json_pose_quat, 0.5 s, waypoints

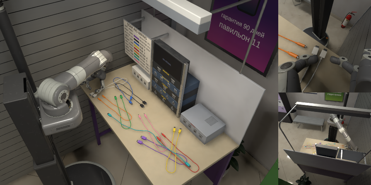R 297 459 27, -57 -44 -69, -70 70 13, 33, tips 0 -30 158, 30 121 160, 0 26 160, -30 122 160. Camera 146 -994 1338, 25 68 -69, 94 -35 0
{"arm": {"position": [0.297, 0.459, 0.027], "rotation": [0.381, 0.377, -0.839, 0.092], "gripper": 0.033, "thumb": [0.000, -0.030, 0.158], "index": [0.030, 0.121, 0.160], "middle": [0.000, 0.026, 0.160], "ring": [-0.030, 0.122, 0.160]}}

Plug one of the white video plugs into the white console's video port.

{"arm": {"position": [0.297, 0.459, 0.034], "rotation": [0.382, 0.377, -0.839, 0.092], "gripper": 0.031, "thumb": [0.000, -0.028, 0.158], "index": [0.030, 0.126, 0.156], "ring": [-0.030, 0.125, 0.156]}}
